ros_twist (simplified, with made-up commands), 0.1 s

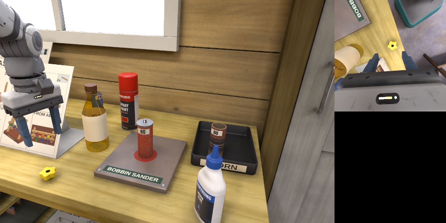R 467 66 134, 0 -2 -100, -87 50 -1, 62. Camera 25 -279 418, 91 8 -41, 9 -100 2

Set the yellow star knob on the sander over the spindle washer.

twist: {linear: {x: 0.001, y: 0.007, z: -0.213}, angular: {x: -0.03, y: -0.01, z: 0.25}}
gripper: {position: 0.062}
